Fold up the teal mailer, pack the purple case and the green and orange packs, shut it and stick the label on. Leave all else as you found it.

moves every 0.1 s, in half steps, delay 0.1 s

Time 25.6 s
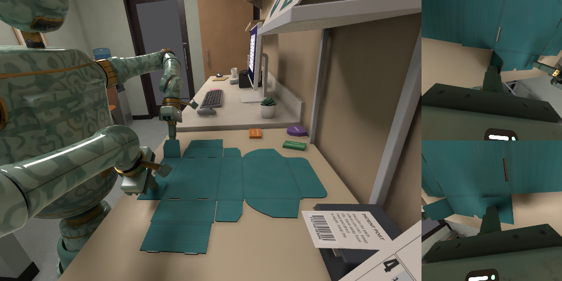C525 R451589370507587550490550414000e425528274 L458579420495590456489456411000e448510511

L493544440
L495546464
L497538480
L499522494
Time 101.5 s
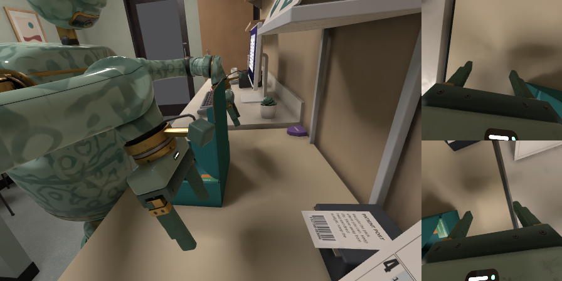C525 R488564312534594494482500402090e426514257 L523569437537593496488500401082e475521506

L614504529499492492500
L611506529499492492508
L609506528500494493500
L609508525500494493503
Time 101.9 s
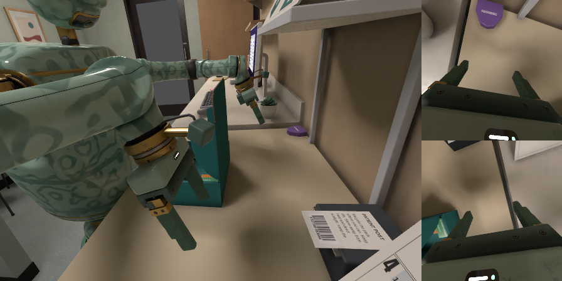C525 R488564312534594494482500402090e426514257 L543570442540592497493500400098e479524501

L603514516499494494500
L598520510499496494500
L590528501
L578532494
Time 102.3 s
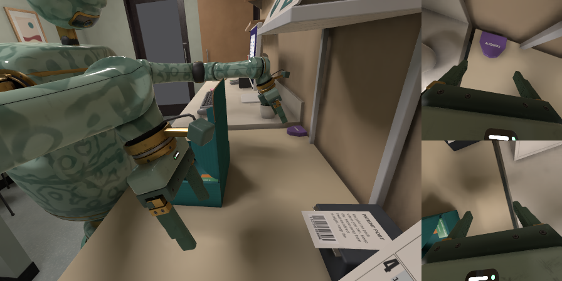C525 R488564312534594494482500402090e426514257 L568573447543590498497500400101e486526490

L549524492
L519508495
L504498498500498497500
L500498497
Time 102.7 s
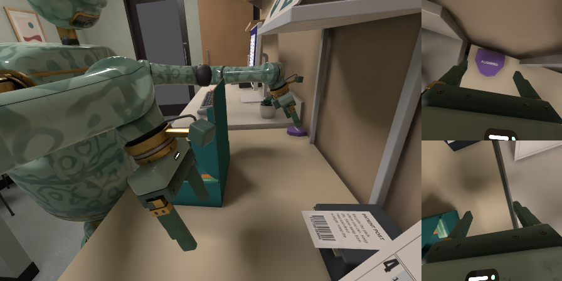C525 R488564311534594494482500402090e426514257 L579578447543590499497500400101e490529480

hold
hold
hold
hold
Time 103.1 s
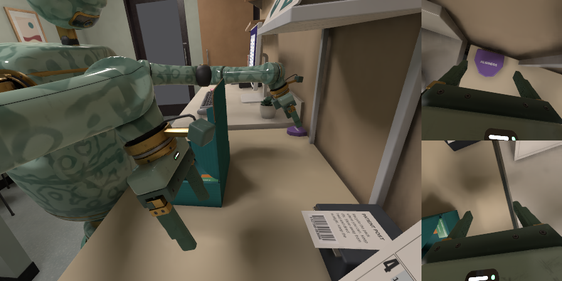C525 R488564311534594494482500402090e426514257 L579578446544590499497500400101e490529480

L513518502500502500500
L526538502500504500500
L529548502
L523544500501502498500
